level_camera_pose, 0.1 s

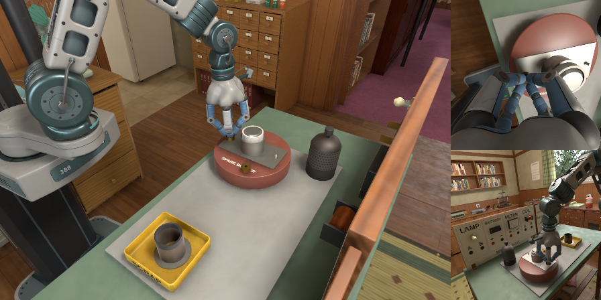R -2 479 692, 8 100 -5, -1 -5 -100, 7, tips 0 -13 157, 13 0 158, 0 13 158, -14 0 158. Camera 584, -2 63 78, 100 3 0
R499620423508600495499495400007t500500500i500500500m500500500r500500500

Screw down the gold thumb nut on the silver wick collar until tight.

R499620423507600495549492413008
